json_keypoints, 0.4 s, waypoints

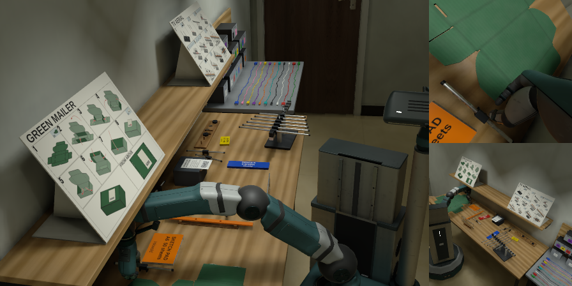R 382 -514 37, -51 -29 -81, 77 27 -58, 4, tips 15 33 124, 16 60 125, 7 43 74. Base. Camera 1143 375 1025, -72 -53 -45, -56 82 -7
{"arm": {"points": [443.3, -478.4, 133.4, 372.5, -517.0, 43.7, 391.1, -510.4, 29.5], "thumb": [15.0, 32.6, 124.2], "index": [15.9, 60.3, 125.1], "middle": [6.7, 43.3, 73.8]}, "base": [0.0, 0.0, 0.000]}

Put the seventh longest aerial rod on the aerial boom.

{"arm": {"points": [441.8, -510.9, 134.8, 365.8, -541.3, 46.3, 383.4, -534.3, 31.9], "thumb": [14.9, 32.5, 124.2], "index": [15.8, 60.3, 125.0], "middle": [6.7, 43.1, 73.4]}}
